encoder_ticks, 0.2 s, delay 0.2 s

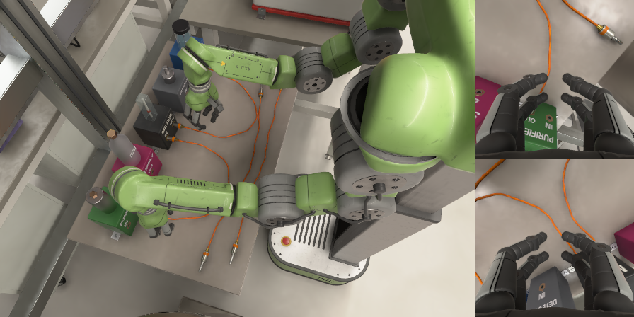R joints -20 0 38 76 132 140 88, 490 -24 86, 4 11 -99, 49 86 12, 22, tips 18 -19 146, 18 19 146, -18 19 146, -18 -18 146. L joints 15 -11 59 60 128 137 49, 490 306 86, 1 0 -100, -44 90 -1, 22, tips 19 19 146, 18 -19 146, -18 -19 146, -18 19 146. Torso joints 783. Base. Camera 181 453 962, 18 -39 -90, -95 -30 -6
1820,2044,2477,2912,3547,3639,3045,22,18,-19,146,18,19,146,-18,19,146,-18,-18,146,2218,1927,2719,2726,3510,3606,2609,22,19,19,146,18,-19,146,-18,-19,146,-18,19,146,783,0,0,2048

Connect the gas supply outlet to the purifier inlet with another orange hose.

1886,1904,2514,3032,3478,3702,3130,23,18,-20,147,18,20,147,-18,20,147,-18,-20,147,2257,1835,2719,2829,3487,3635,2757,23,19,20,147,18,-20,147,-18,-20,147,-18,20,147,783,0,0,2048
